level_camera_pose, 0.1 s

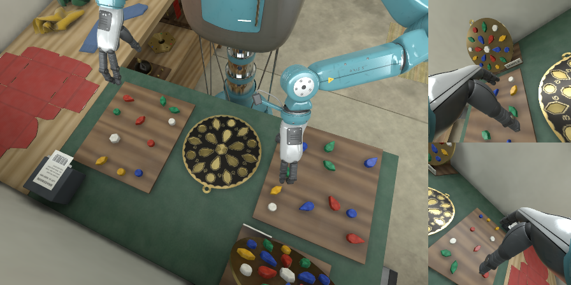R -270 463 438, 0 100 0, -39 0 -92, 96, tips 15 -12 123, 21 106 124, 4 106 125. L 140 603 204, 0 100 0, -4 0 100, 96, tips 15 12 123, 21 -106 124, 4 -106 125. Base. Camera 732, -7 92 39, 100 7 0
R433616360500600500461500408096t500500500i500500500m500500500 L535651301500600500496500600096t500500500i500500500m500500500 B500500500

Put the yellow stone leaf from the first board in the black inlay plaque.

R433621360
